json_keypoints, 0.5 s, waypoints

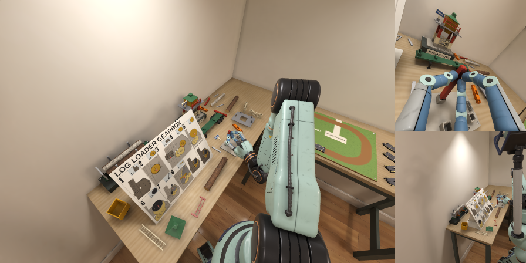R 423 -229 106, 100 -6 -7, -6 -100 3, 7, tips 0 -14 145, 8 7 145, -7 7 145. Base. Camera 42 174 719, 59 -31 -74, -46 -89 0
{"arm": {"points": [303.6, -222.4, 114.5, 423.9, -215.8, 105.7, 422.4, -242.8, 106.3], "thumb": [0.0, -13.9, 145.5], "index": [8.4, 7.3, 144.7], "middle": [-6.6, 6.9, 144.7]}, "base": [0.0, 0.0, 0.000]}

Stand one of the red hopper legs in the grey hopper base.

{"arm": {"points": [303.7, -222.2, 98.0, 423.8, -219.2, 89.3, 422.6, -239.2, 89.8], "thumb": [0.0, -10.7, 144.5], "index": [7.3, 4.3, 143.6], "middle": [-5.3, 3.0, 143.1]}, "base": [-0.1, 0.0, 0.000]}
